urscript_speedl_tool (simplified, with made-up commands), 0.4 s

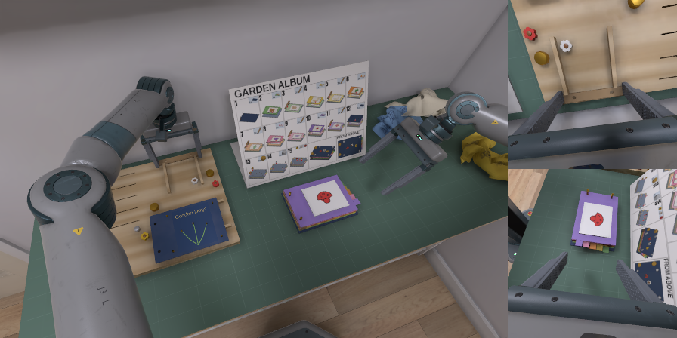R 353 638 428, -54 82 -18, -31 0 95, 104. L -233 692 525, 0 100 0, -95 0 -31, 124. Base. Camera 1522, 1 82 57, 100 -1 0

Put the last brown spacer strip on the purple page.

right: speedl(in_tool([0.000, 0.001, 0.000, 0.00, 0.00, 0.00]), a=5)
right: rq_move(48)
left: speedl(in_tool([0.049, -0.035, -0.061, 0.00, 0.00, 0.23]), a=5)
left: rq_move(27)
set_base([0.000, 0.000, 0.000])
